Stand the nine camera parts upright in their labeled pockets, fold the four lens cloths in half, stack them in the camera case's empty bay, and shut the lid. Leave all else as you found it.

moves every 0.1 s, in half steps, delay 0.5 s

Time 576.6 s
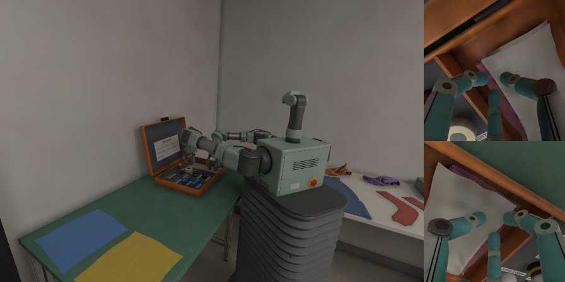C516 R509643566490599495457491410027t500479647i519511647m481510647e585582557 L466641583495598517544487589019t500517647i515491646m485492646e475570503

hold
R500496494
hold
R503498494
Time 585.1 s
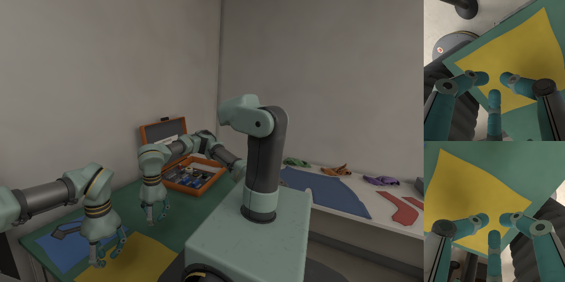C516 R454619398500600501588500452018t500483647i514508647m485508647e496562455 L431619358500600500413500549018t500517647i515492646m485492646e410551293

R501514499t500505500 L501514499t500495500i496502500m504502500
R501526501t500505500i495497500m504497500 L503526500t500495500i496502500
R503536503499500499500t500505500i495497500m505497500 L503536500499500499500t500495500i496502500m504502500
R503546503t500505500i495497500m505497500 L503546500t500495500i496502500m504502500
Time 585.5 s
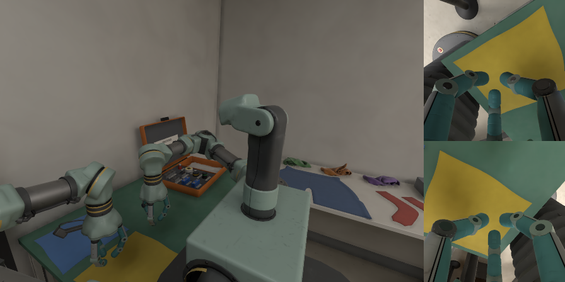C516 R454619400500600500587500451018t500483647i514508647m485508647e496562455 L432619360500600500413500549018t500517647i515492646m485492646e410551293

R503558500t500505500i495497500m505497500 L503556497t500495500i496503500m504502500
R503568500t500505500i495497500m505497500 L503568497500498497500t500495500i496503500m504502500
R503576500500498497500t500504498i495497497m505497497 L503576497t500496500i495503500m504502500
R503574500t500505497i493496496m507496496 L503576497m504503500
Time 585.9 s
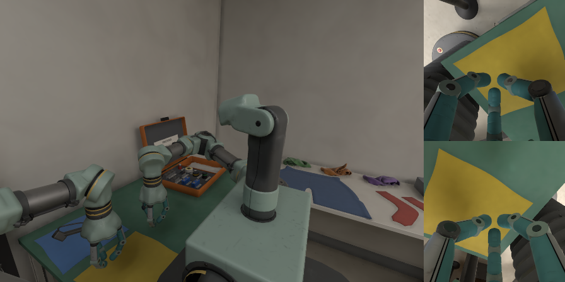C516 R454621399500600500587500452009t500488647i511506647m489507647e496563455 L431621359500600500413500549011t500512647i512493647m488493646e410553293

R501568501t500506497i493496496m507496496 L504568498t500495498i495503497m504503498
R500556500 L504556498500500500500t500494497i494504496m506504497
R503546500499500499500 L504546498m505503497
R501532499 L501532499499498499500i493504497m506504497
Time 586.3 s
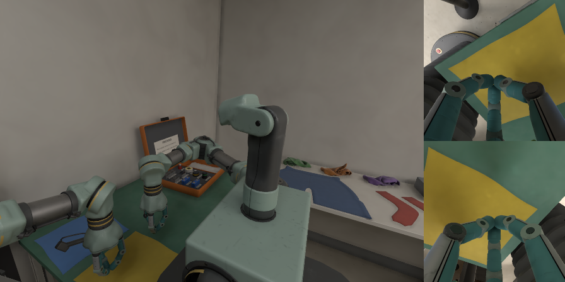C516 R454631399501600500587499452000t500492647i507504648m493504648e495569456 L432631359501600499413501549001t500507647i508495647m492495647e408559294

R503522500 L501522499
R503512500 L501512499i493504496
Li494504497m505503497
hold
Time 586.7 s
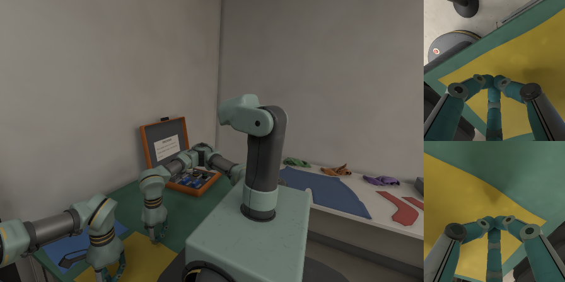C516 R454643400502600499588498452000t500493647i506504648m493504647e495577456 L432643359502600499412502548000t500506648i507496648m493496648e407567295

hold
Rt500505498 Lt500495497i494503496
Lt500505499i503499500m498500499
Rm506497497
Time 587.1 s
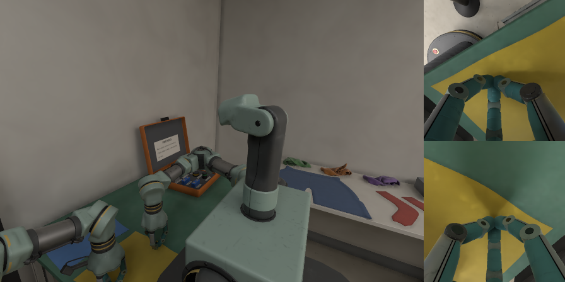C516 R454648400503600499588497452000t500493647i506504648m493504647e495581456 L432648359503600498412503547000t500506648i506496648m493496648e406571296

Lt500505499i502499499
Rt500504497i494497496 Lt500505499i500500499
Lt500505499
Lt500506500
Rt500504498 Lt500508501
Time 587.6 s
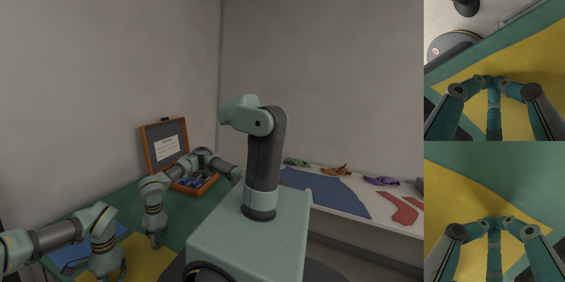C516 R454648400503600499588497452000t500493647i506504648m493504647e495581456 L432648359503600498412503547000t500507647i507496648m493495647e406571296

Lt500509501
Lt500509501
Lt500510501
Lt500510501
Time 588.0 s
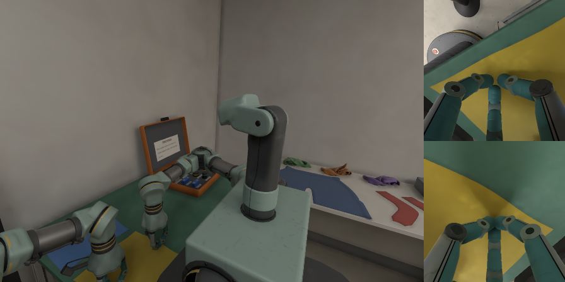C516 R454648400503600499588497452000t500493647i506504647m493504647e495581456 L432648359503600498412503547006t500513646i508495647m491495646e406571296

Lt500510501
Lt500510500
Lt500510500
Rt500500499i499500499m500500499 Lt500510499
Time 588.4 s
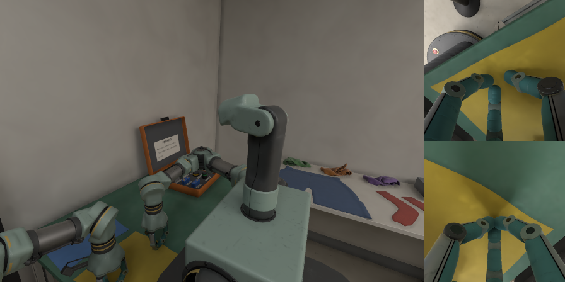C516 R454648400503600499588497452000t500493647i506504647m493504647e495581456 L432648359503600498412503547013t500524647i508495647m491495647e406571296

Rt500494499i503502500m498501499 Lt500510499
Rt500494499 Lt500509499
Rt500494499i501500500
Rt500492500
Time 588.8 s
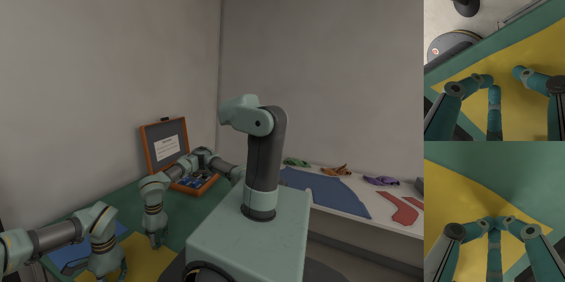C516 R454648400503600499588497452000t500493647i506504647m493504647e495581456 L432648359503600498412503547022t500537648i508495647m491495647e406571296

Rt500490501
Rt500489501
Rt500488501
Rt500488501
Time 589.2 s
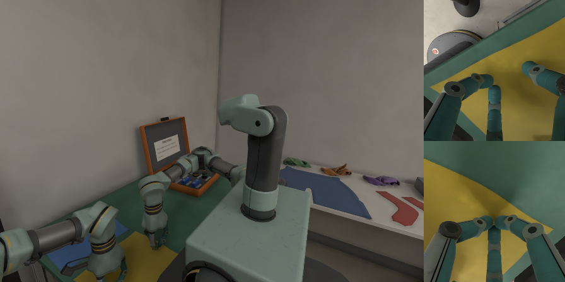C516 R454648400503600499588497452004t500488646i508505647m492505647e495581456 L432648359503600498412503547030t500550647i508495647m491495647e406571296

Rt500487501
Rt500487500
Rt500487500
Rt500488499
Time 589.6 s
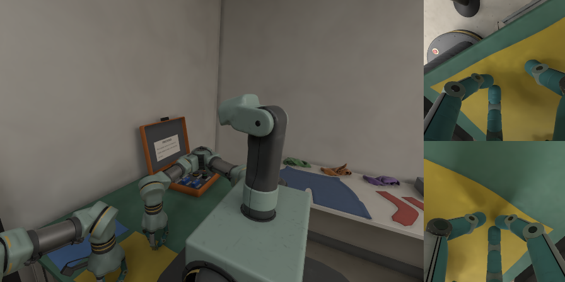C516 R454648400503600499588497452011t500479646i508505647m492505646e495581456 L432648359503600498412503547032t500552647i508495647m491495646e406571296

Rt500491499
hold
R501498499
R501500499 L501500499
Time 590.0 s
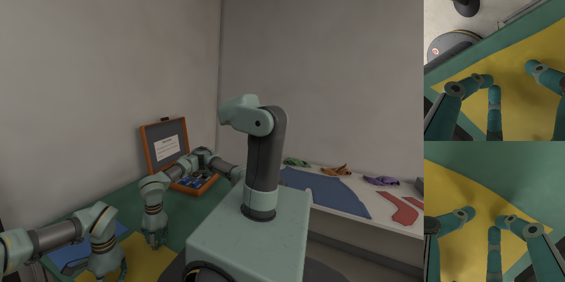C516 R454648400503600499588497452023t500461647i508505647m492505646e495581456 L432648359503600498412503547032t500552647i508495647m491495647e406571296

R500502500 L501502499
R500504500 L501504499
R501506501 L500506500
R503508500 L501506501
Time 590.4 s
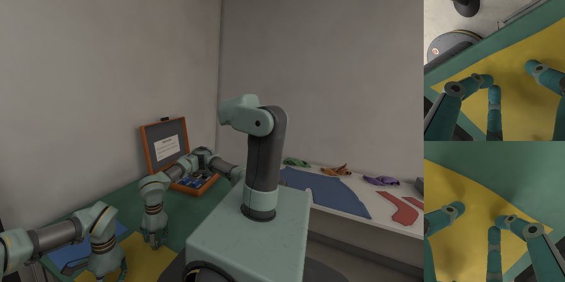C516 R454648400503600499588497452031t500448646i508505647m492505646e495581456 L432648359503600498412503547032t500552647i508495647m491495647e406571296

R503510500 L501508501501502501500
R503510500 L503508500
R503508500 L503508500
R503506500 L501506499
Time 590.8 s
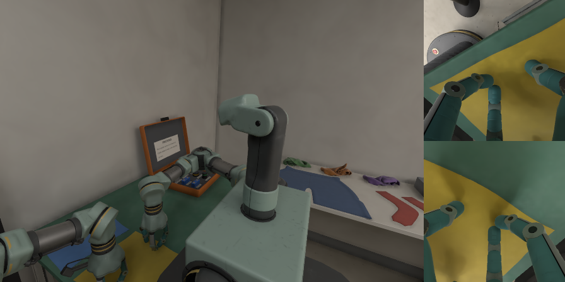C516 R454649400503600499588497452031t500448646i508505647m492505646e495581456 L432649359503600498412503547032t500552647i508495647m491495647e406571296

R503506500 L501506499
hold
R501502499 L503502500
hold
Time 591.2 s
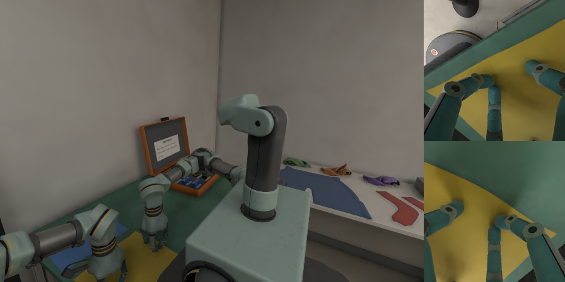C516 R454651400503600499588497452031t500448646i508505647m492505646e495583456 L432651359502600499412502548032t500552647i508495647m491495647e406572297

hold
R500502500501500501500
R501502499502500504500
hold
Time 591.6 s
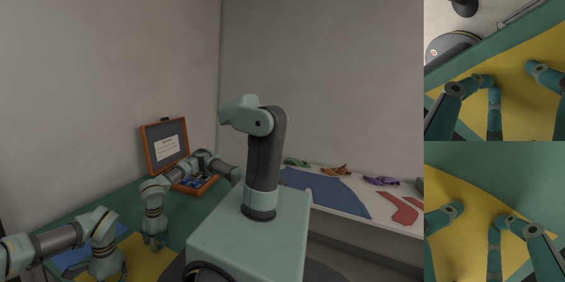C516 R454652400503600499588497452031t500448646i508505647m492505646e495583456 L432652359502600499412502548032t500552647i508495647m491495647e406573297

hold
hold
Lt500489500
Lt500487500
hold
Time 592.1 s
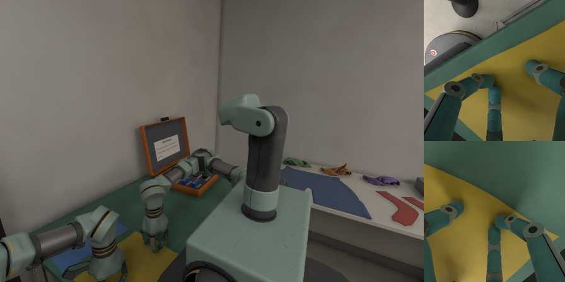C516 R454652400502600499588498452031t500448646i508505647m492505646e495583456 L432652359502600499412502548032t500552647i508495647m491495646e406573297

L503502497500500500500t500488500
Lt500490500
hold
hold
hold
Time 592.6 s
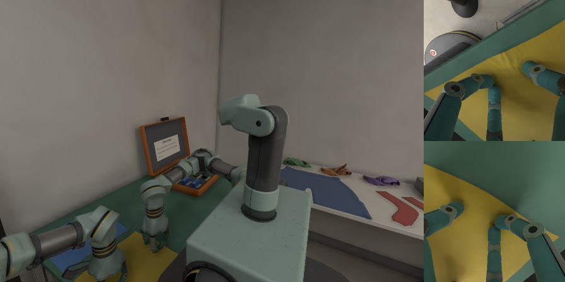C516 R454652400501600500588499452031t500448646i508505647m492505646e495583456 L432652359502600499412502548028t500547647i508495647m491495646e406573297

Lt500495499
hold
hold
Rt500505500
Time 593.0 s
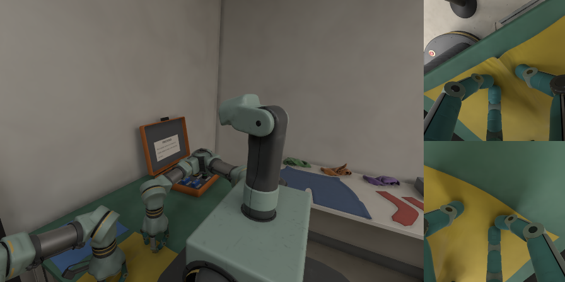C516 R454652400501600500588499452031t500448646i508505647m492505646e495583456 L431652359501600500412501548023t500539647i508495647m491495646e406573297

Rt500513500
hold
Rt500511500
Rt500508500
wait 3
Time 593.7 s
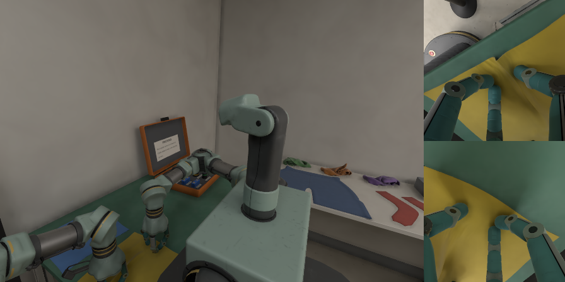C516 R454652400501600500588499452026t500456646i508505647m492505646e495583456 L431652359501600500412501548022t500537647i508495647m491495646e406573297

hold
Rt500485501
hold
Rt500486500
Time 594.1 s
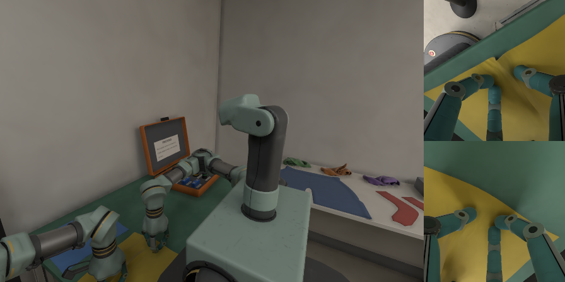C516 R454652400501600500588499452019t500466646i508505647m492505646e495583456 L431652359501600500412501548022t500537647i508495647m491495646e406573297

R500502500t500490500
hold
hold
hold
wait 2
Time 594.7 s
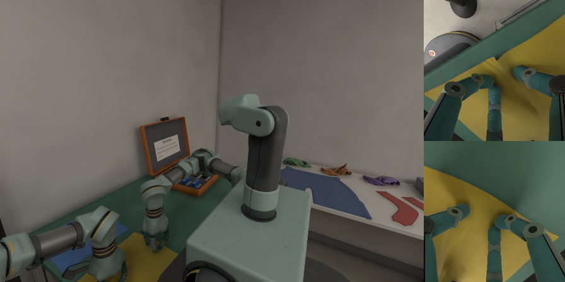C516 R454652400501600500588499452027t500454647i508504647m492505646e495583456 L431652359501600500412501548021t500537647i508495647m491495646e406573297

R501500499499500499500
R500500500498500496500
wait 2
R501502499499500499500
hold
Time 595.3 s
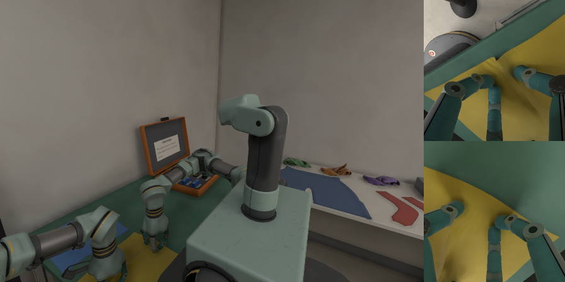C516 R454652400501600500588499452031t500448647i508505647m492505646e495583456 L431652359501600500412501548021t500537647i508495647m491495646e406573297

hold
Rt500510500
Rt500514500
hold
Rt500514499
hold
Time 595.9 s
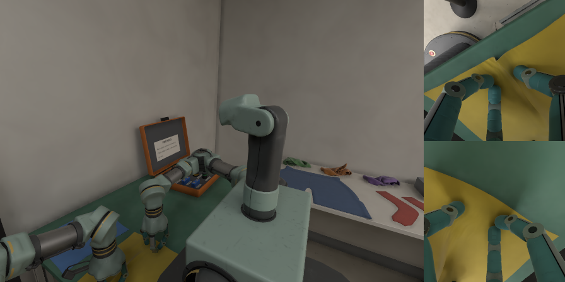C516 R454652400502600499588497452031t500449647i508505647m492505646e495583456 L431652359501600500412501548021t500537647i508495647m491495646e406573297

hold
Rt500505500
hold
hold
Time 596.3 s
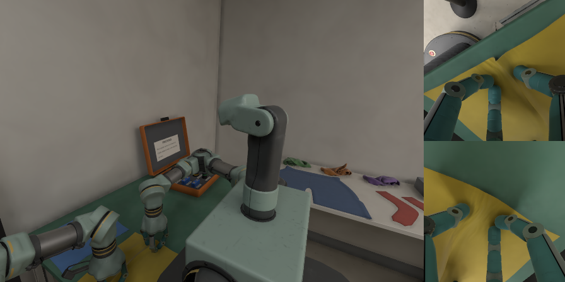C516 R453652401502600499588498452026t500456647i508505647m492505646e495583456 L431652359501600500412501548021t500537647i508495647m491495646e406573297

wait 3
Lt500492501
hold
Lt500491500
L507502496499500499500t500489499
Lt500489498
Lt500489498
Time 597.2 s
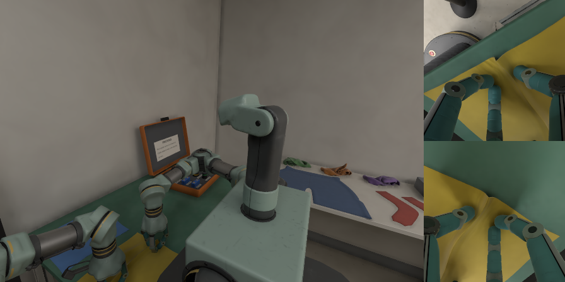C516 R454652400502600499588498452022t500462647i508504647m492505646e495583456 L431652359501600500412501548021t500537647i508495647m491495646e406573297

Lt500492498
hold
hold
Lt500497500
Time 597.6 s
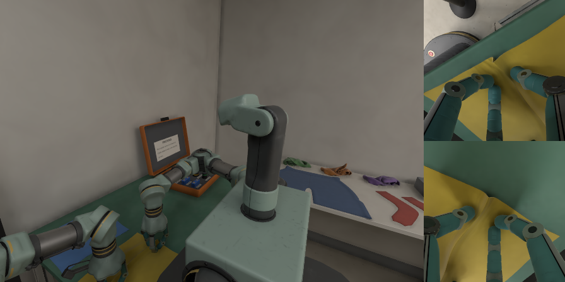C516 R454652400502600499588498452022t500463647i508504647m492505646e495583456 L431652359500600500412500548017t500531648i508495647m491495646e406573297

Rt500510500
hold
Rt500510500
R508504497500500497500t500512499
R508504497t500512498
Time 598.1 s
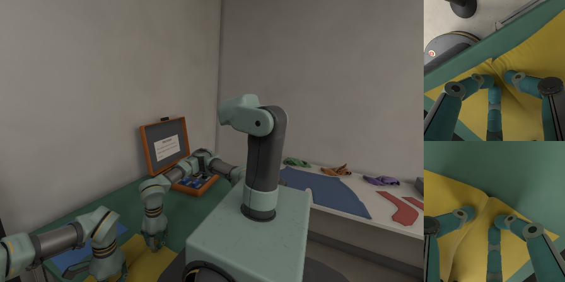C516 R454652400502600499588498452022t500463647i508504647m492505646e495583456 L432652359501600500412501548012t500523647i508495647m491495646e406573297

Rt500511498
hold
hold
hold
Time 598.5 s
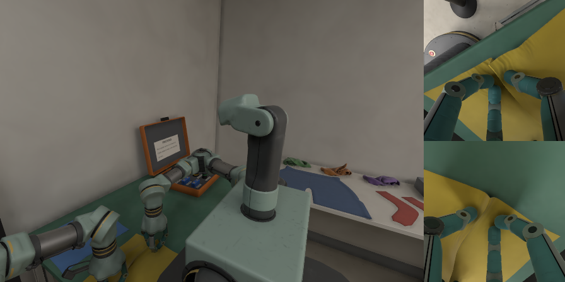C516 R453651401501600499588498452019t500466648i508504647m492505646e495583456 L431652359501600500412501548012t500523647i508495647m491495646e406573297

hold
Lt500506499
Lt500509500
Lt500510501
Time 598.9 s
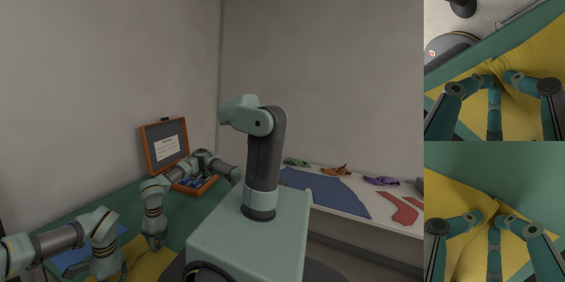C516 R454652401502600499588498452013t500475647i508504647m492505646e495583456 L431652359501600500412501548012t500523647i508495647m491495646e406573297

Lt500512501
Lt500513501
Lt500513501
Lt500513501
Lt500513500
Lt500513500
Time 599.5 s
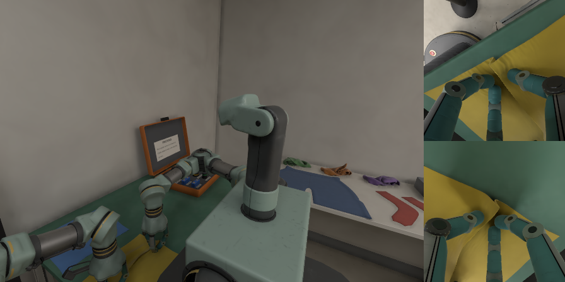C516 R454652400502600499588498452013t500476647i508504647m492505646e495583456 L432652359501600500412501548016t500529647i508496646m491496646e406573297

Lt500512500
hold
hold
Lt500503500
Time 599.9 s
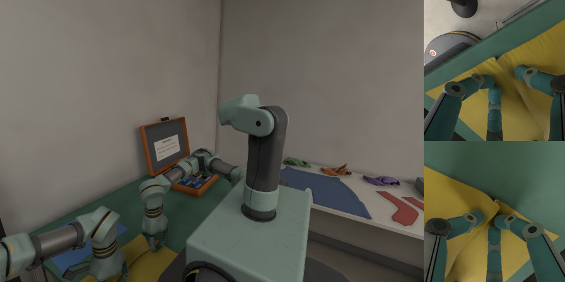C516 R454652400502600499588498452013t500476647i508504647m492505646e495583456 L432652359501600500412501548023t500540647i508496647m491496646e406573297

hold
Rt500491500
Rt500489501
Rt500488501
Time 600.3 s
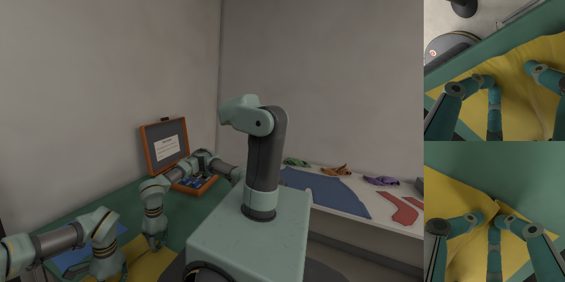C516 R454652400502600499588498452013t500476647i508504647m492505646e495583456 L432652359501600499412501548031t500552647i508496646m491495646e406573297

Rt500486502
Rt500486501
Rt500486501
Rt500485501
Rt500485500
Rt500485500
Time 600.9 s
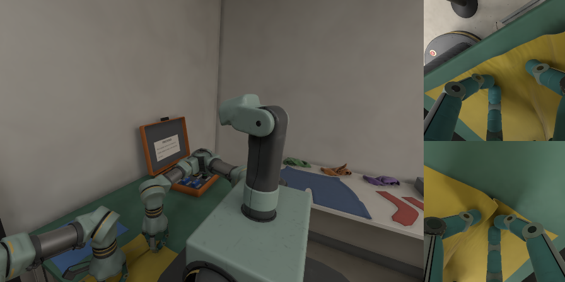C516 R454652400502600499588497452016t500471646i508504647m492505646e495583456 L432652359501600499412501548032t500553647i508496646m491495646e406573297

Rt500488500
hold
hold
hold
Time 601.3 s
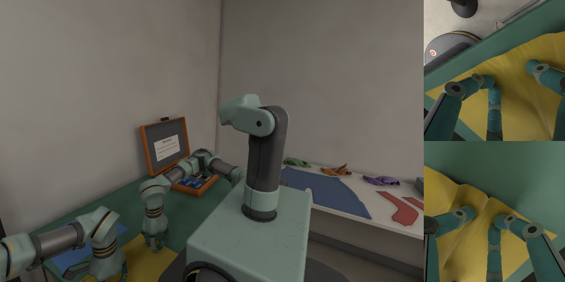C516 R454652400502600499588497452022t500461647i508504647m492505646e495583456 L432652359501600499412501548032t500553647i508496646m491495646e406573297

R500496500 L500496500
R500492500 L500492500
R500488500 L500488500
R501486499 L501486499
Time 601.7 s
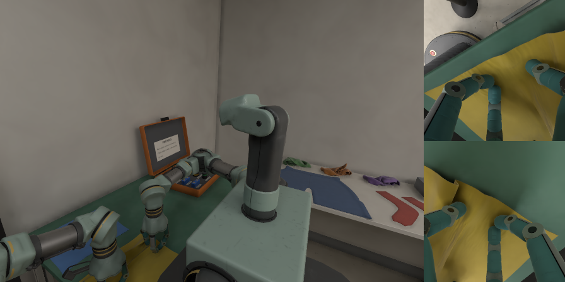C516 R454652400502600499588497452030t500450646i508504647m492505646e495583456 L432652359501600499412501548032t500553647i508496646m491495646e406573297

Rt500499500
hold
hold
hold
Lt500489500
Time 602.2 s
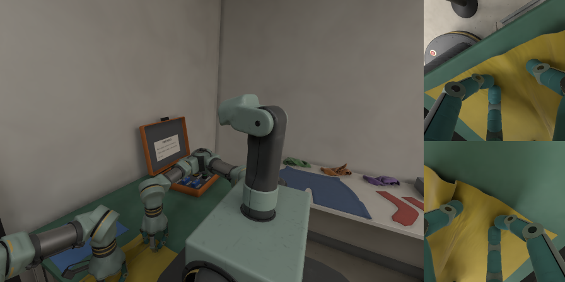C516 R454651400503600499588497452032t500447647i508504647m492505646e495583456 L432651359501600499412502548032t500554647i508495647m491495646e406573297

Lt500486500
Lt500487500
Lt500491500
hold
hold
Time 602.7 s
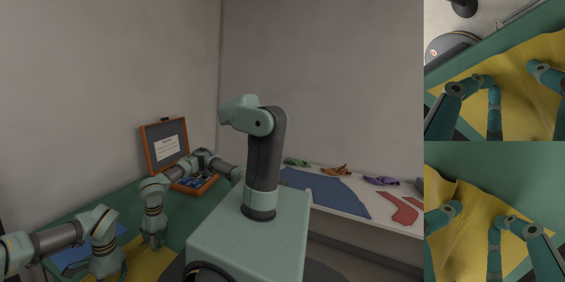C516 R454650400503600499588497452033t500446647i508504647m492505646e495582456 L432650359501600499412501548032t500554647i508495647m491495646e406572296

hold
hold
hold
Rt500514500
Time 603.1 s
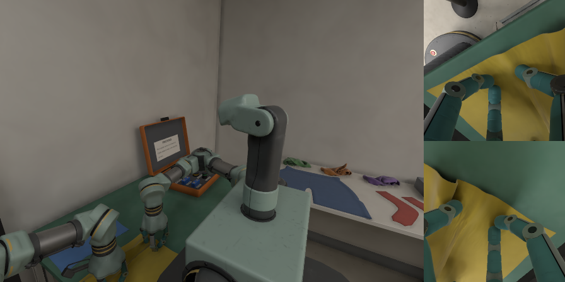C516 R454650400503600499588497452033t500446647i508504647m492505646e495582456 L432650359501600499412501548022t500538647i508495647m491495646e406572296

hold
Rt500514500
Rt500508500
hold
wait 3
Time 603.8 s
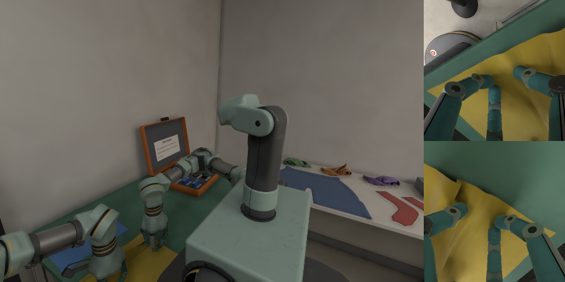C516 R454650400503600499588497452026t500456647i508504647m492505646e495582456 L432650359501600499412501548021t500536647i508495647m491495646e406572296

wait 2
R500498500 L500498500
R499500501 L499498501
R496500502 L496500502
R496500502 L494500503
R496502502 L494502503499500499500
R497504503 L497502503
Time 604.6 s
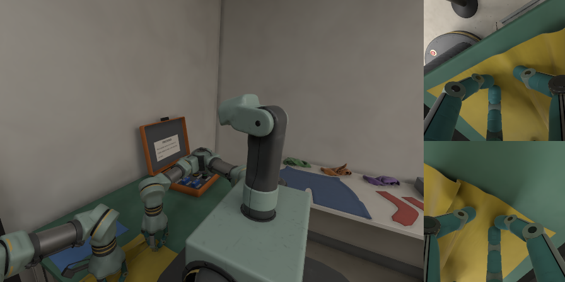C516 R454650400503600499588497452020t500464647i508504647m492505646e495582456 L432650359501600499412501548021t500536647i508495647m491495646e406572296

R499504501 L500504500
R500504500 L501504499
R501504499 L501504499
hold
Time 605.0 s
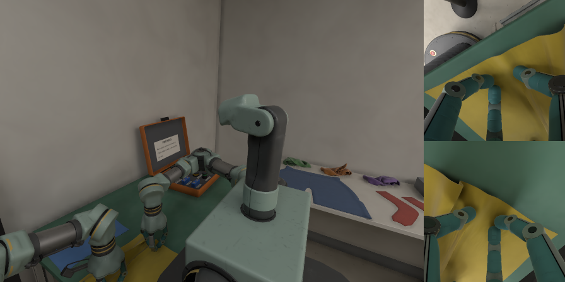C516 R453651401503600499588497452020t500464647i508504647m492505646e495582456 L431651360501600499412501548021t500536647i508495647m491495646e406572297

R501502499 L501502499
hold
R501502499499500499500
hold
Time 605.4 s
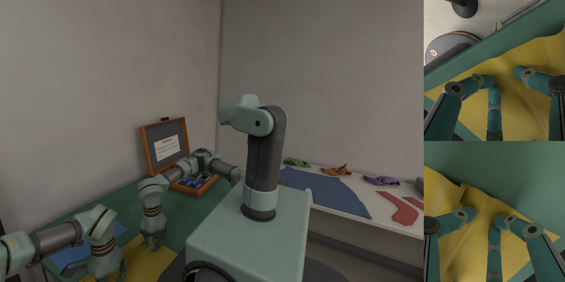C516 R453651401503600499588497452020t500464647i508504647m492505646e495583456 L430651360502600499412502548021t500536647i508495647m491495646e406573297

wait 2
Lt500493501
hold
Lt500492500
Lt500490499
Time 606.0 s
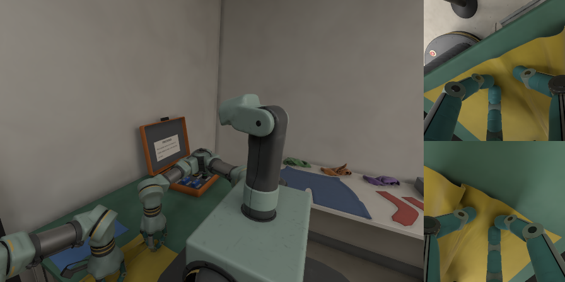C516 R452652401502600499588497452020t500465646i508504647m492505646e495583456 L430652360502600499412502548020t500536647i508495647m491495646e406573297

Lt500489499
Lt500490499
hold
hold
hold
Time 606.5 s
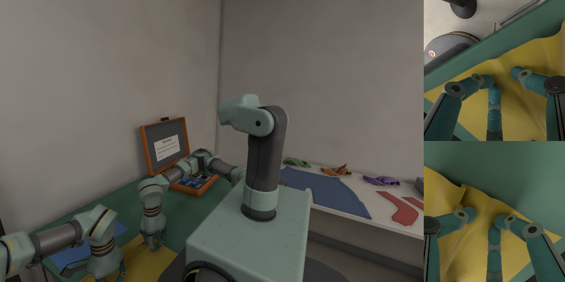C516 R452652401502600499588497452020t500465646i508504647m492505646e495583456 L430652360501600499412501548018t500532648i508495647m491495646e406573297

hold
Rt500503500
Rt500508501
hold
Rt500509500
Rt500511499
